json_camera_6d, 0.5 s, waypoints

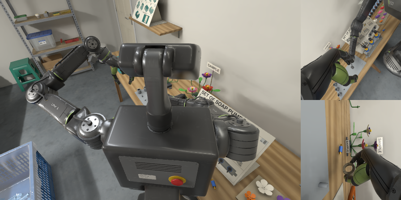R 251 42 1141, 75 59 30, 36 -74 57, 22, tips 15 21 124, 15 72 125, 7 43 65, -10 41 58, -21 40 53. L -130 -92 814, 9 76 64, -100 9 4, 41, tips 15 -19 124, 23 -75 126, 7 -75 126, -10 -41 66, -21 -39 59. Base. Camera 849, -9 -76 -65
{"right": {"position": [0.251, 0.042, 1.141], "rotation": [-0.562, 0.318, 0.763, 0.355, -0.741, 0.570], "gripper": 0.022, "thumb": [0.015, 0.021, 0.124], "index": [0.015, 0.072, 0.125], "middle": [0.007, 0.043, 0.065], "ring": [-0.010, 0.041, 0.058], "little": [-0.021, 0.040, 0.053]}, "left": {"position": [-0.130, -0.092, 0.814], "rotation": [0.024, 0.643, -0.766, -0.995, 0.087, 0.042], "gripper": 0.041, "thumb": [0.015, -0.019, 0.124], "index": [0.023, -0.075, 0.126], "middle": [0.007, -0.075, 0.126], "ring": [-0.010, -0.041, 0.066], "little": [-0.021, -0.039, 0.059]}, "base": [0.000, 0.000, 0.000]}

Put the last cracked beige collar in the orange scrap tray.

{"right": {"position": [0.236, 0.019, 1.115], "rotation": [-0.646, 0.279, 0.711, 0.368, -0.702, 0.610], "gripper": 0.007, "thumb": [0.016, 0.035, 0.121], "index": [0.016, 0.058, 0.122], "middle": [0.007, 0.044, 0.063], "ring": [-0.010, 0.044, 0.056], "little": [-0.022, 0.042, 0.051]}, "left": {"position": [-0.129, -0.092, 0.813], "rotation": [0.023, 0.643, -0.765, -0.995, 0.086, 0.042], "gripper": 0.041, "thumb": [0.015, -0.019, 0.124], "index": [0.024, -0.075, 0.126], "middle": [0.007, -0.075, 0.126], "ring": [-0.010, -0.041, 0.066], "little": [-0.021, -0.039, 0.059]}, "base": [0.000, 0.000, 0.000]}
